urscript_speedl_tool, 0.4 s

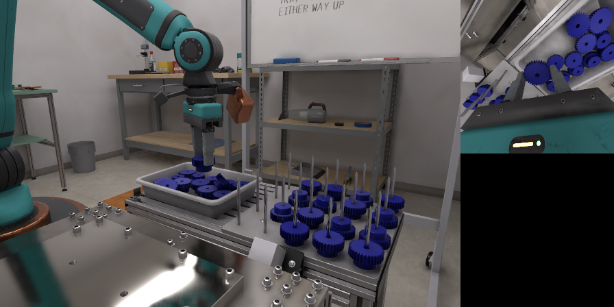R -63 179 670, 0 100 0, -46 0 89, 50. Camera 300, 0 25 97, 100 1 0

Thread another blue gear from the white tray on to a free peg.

speedl(in_tool([-0.035, -0.088, -0.045, 0.01, 0.00, 0.68]), a=5)
rq_move(161)
